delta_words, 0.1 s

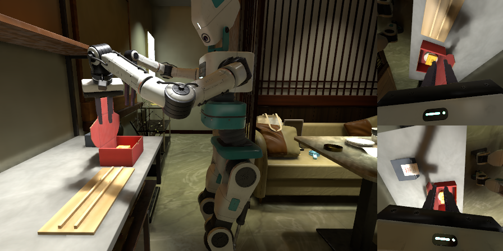R -327 119 1151, -6 99 -10, 96 4 -27, 24. L -326 146 796, -18 89 42, -87 5 -48, 24. Base. Camera 373, 0 21 98, 100 -1 0

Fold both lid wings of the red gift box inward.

R left 19 up 2 near 9 tipaway 2 ccw 5 L left 16 up 6 near 10 tipaway 1 cw 10 tipleft 1 B500500500
